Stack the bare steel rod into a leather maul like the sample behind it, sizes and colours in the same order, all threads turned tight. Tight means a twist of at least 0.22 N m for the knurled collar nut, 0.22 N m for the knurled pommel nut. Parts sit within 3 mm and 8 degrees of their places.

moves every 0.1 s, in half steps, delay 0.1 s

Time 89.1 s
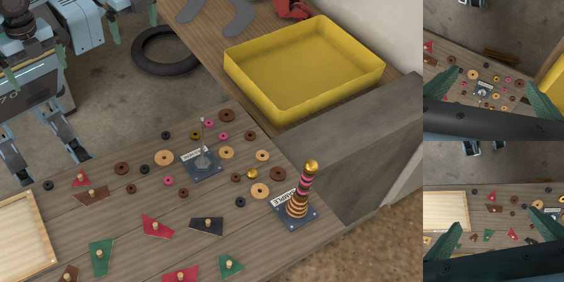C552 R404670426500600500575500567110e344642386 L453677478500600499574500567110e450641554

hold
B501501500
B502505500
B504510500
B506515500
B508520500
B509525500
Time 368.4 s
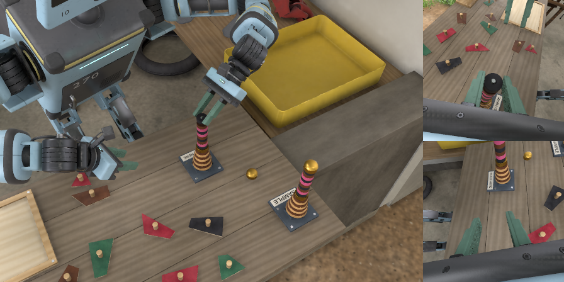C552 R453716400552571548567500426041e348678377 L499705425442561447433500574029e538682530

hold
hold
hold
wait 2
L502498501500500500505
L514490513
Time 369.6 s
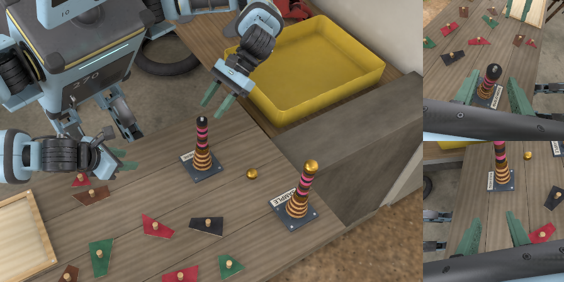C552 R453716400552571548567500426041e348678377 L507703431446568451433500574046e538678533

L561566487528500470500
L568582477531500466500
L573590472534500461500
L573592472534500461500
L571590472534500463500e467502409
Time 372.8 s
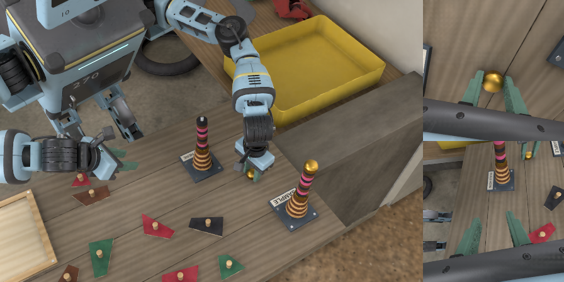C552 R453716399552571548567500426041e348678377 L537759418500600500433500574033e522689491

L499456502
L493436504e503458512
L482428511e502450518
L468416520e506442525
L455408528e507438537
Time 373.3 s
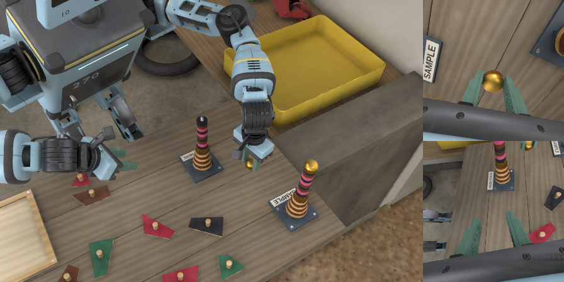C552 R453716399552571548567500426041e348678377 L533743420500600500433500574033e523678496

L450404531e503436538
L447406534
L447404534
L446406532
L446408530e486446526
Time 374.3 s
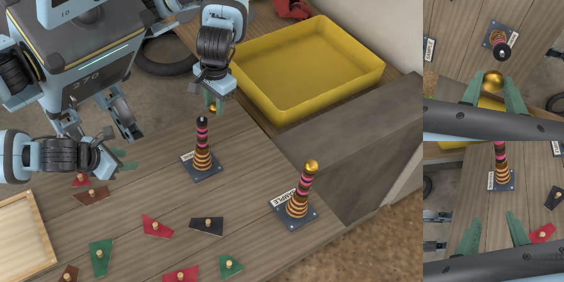C552 R453716400552571548567500426041e348678377 L506701431500600500433500574033e519653507

L487496491
hold
hold
hold
hold
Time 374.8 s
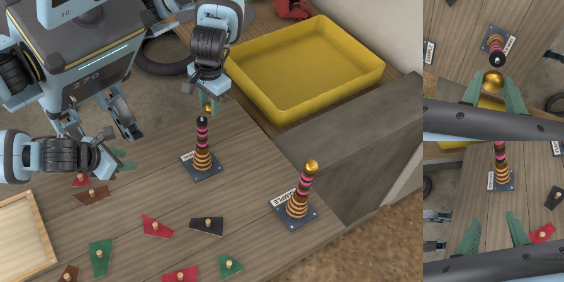C552 R453716399552571548567500426041e348678377 L504701430500600500433500574033e518653506

hold
L485500489
L472500478
L471502476
L481502482
L492504492e492494492
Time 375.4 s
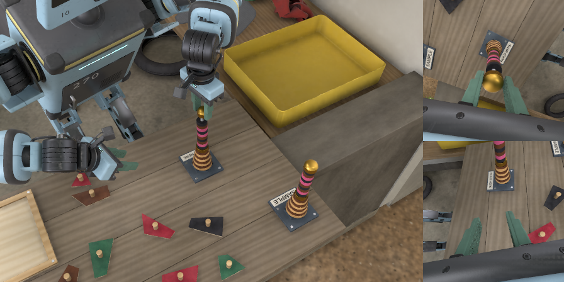C552 R453716399552571548567500426041e348678377 L499701426500600500433500574033e515653501

L498506499
L500508500
L500512500
L500514500
L500516502
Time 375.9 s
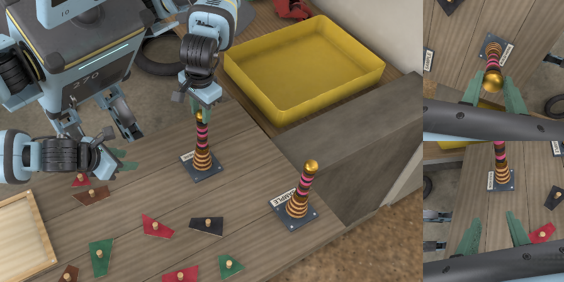C552 R453716399552571548567500426041e348678377 L499704426500600500433500574033e515653501

L500510502
hold
hold
L500504500502526500500
L500502500502554500500
L500502502502580501500
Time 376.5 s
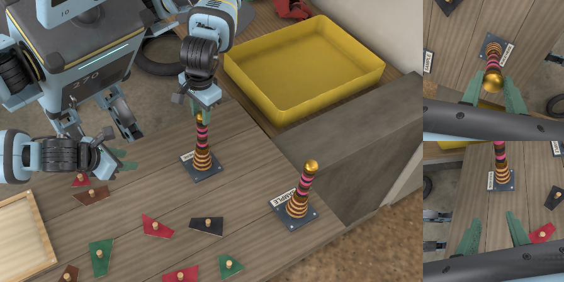C552 R453716400552571548567500426041e348678377 L499704426500600500443500582033e516655500

L500504502502598501500e510518498
L499504502502606501500
L498504500502608501500
L500504500502610501500e509520494
L500504500502608501500
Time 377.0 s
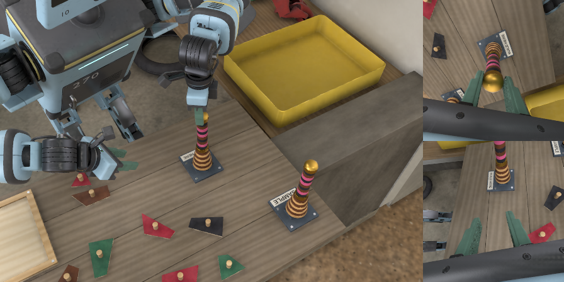C552 R453716400552571548567500426041e348678377 L499704426500600499530501595033e519660500

L500504502502608501500e507518494
L500504502504610501500
L500504500504610501500e505518495
L502504500502608501500
L502504500502608501500
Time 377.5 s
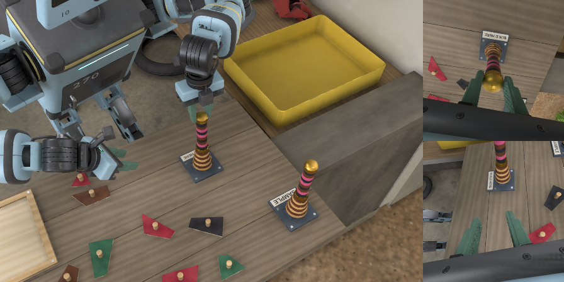C552 R453716400552571548567500426041e348678377 L499704427500600500596500526033e520665499

L502504500502610501500e505518495
L500504498502610501500
L500504498502610501500e501510496
L500504498502610501500
L500504498502610501500
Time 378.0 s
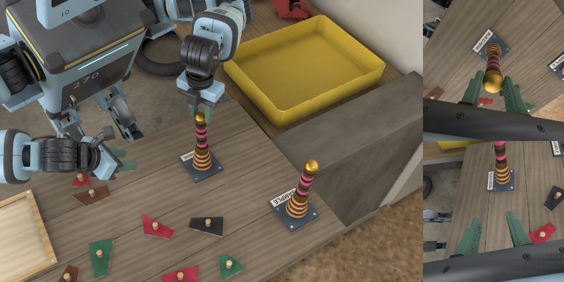C552 R453716400552571548567500426041e348678377 L499704426500600500574500433033e521669497

L500504498502608501500e500502498
L500504498502608501500e499494502
L500504500502610501500
L500504498502610501500e501510496
L500504498502608501500e498496499
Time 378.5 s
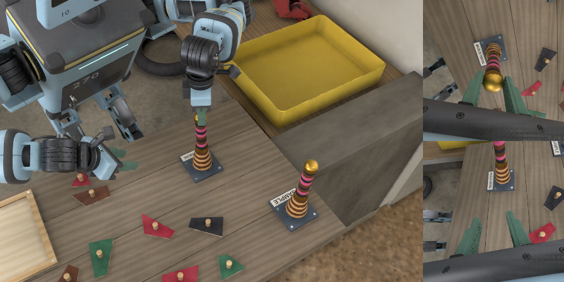C552 R453716400552571548567500426041e348678377 L500704426500600500483500401033e521670497

L498504499502610501500e499494502
L498504500502610500500
L498504500502606500500e501508496
L498504500502588501500
L498506500502568501513
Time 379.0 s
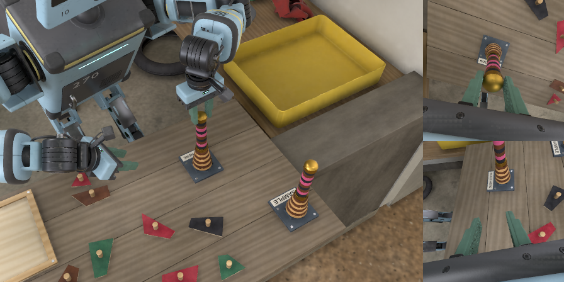C552 R453716399552571548567500426041e348678377 L499705426500600499409500459033e521670496

L498504500502538500500
hold
hold
L500500500500500500500
hold
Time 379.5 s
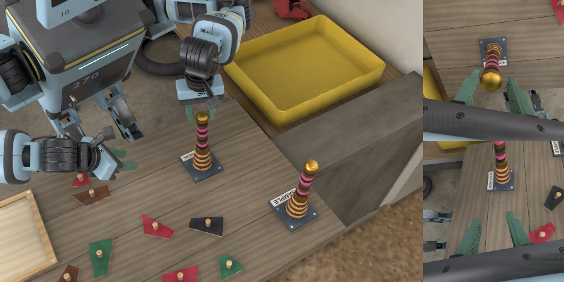C552 R453716400552571548567500426041e348678377 L499705426500600500402500481046e521671496

hold
L504496499500476500500
L508492498500448500500e497488503
L506494499500420498500e495482505
L502498500498402499500
L500500500498392499500e498484507
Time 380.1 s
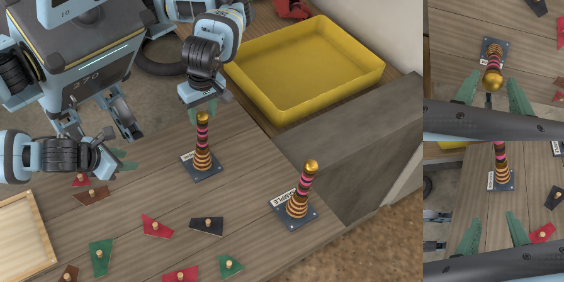C552 R453716400552571548567500426041e348678377 L500704425500600500426500433046e521669497

L500500502498390499500
L500500502498390499500
L500500502498392500500e497484505
L500498502498390500500
L500500502500390498500
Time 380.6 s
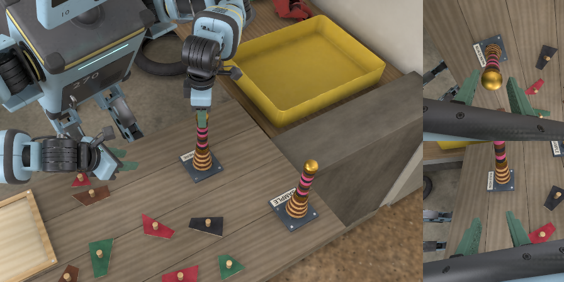C552 R453716399552571548567500426041e348678377 L500704426500600500518500402046e520665498

L499502502500392498500e495484505
L498500500498390499500
L499498502498390499500e494480508
L499500502498390500500
L498500500498390500500e491478506
